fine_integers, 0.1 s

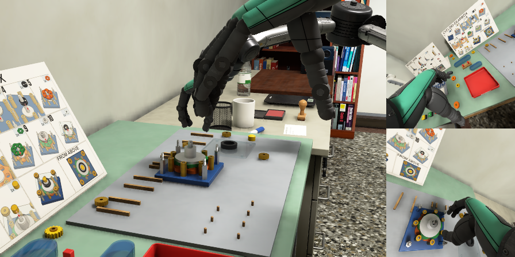R 608 -245 126, 2 0 -100, 88 -47 2, 41, tips 15 19 124, 24 75 126, 6 75 125, -10 40 64, -21 39 59. L 423 293 306, 0 0 -100, -100 0 0, 96, tips 15 12 123, 21 -106 124, 4 -106 125, -13 -107 122, -28 -104 102. Base. Camera 401 732 408, 21 -94 -28, -98 -22 1
60842,-24528,12649,26800,16169,293,4052,1467,1926,12441,2396,7472,12567,635,7484,12549,-1007,3958,6449,-2131,3934,5923,42290,29337,30642,22215,-22205,17,9600,1511,1201,12308,2106,-10570,12422,400,-10624,12529,-1251,-10686,12156,-2812,-10440,10220,0,0,0

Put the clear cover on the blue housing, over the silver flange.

59467,-29346,11106,26825,16185,160,6304,1470,768,12436,2394,8600,12561,633,8616,12543,-1010,4015,6560,-2089,3944,5951,42300,29240,30696,22222,-22213,7,9600,1511,1201,12308,2106,-10570,12422,400,-10624,12529,-1251,-10686,12156,-2812,-10440,10220,6,-14,-2
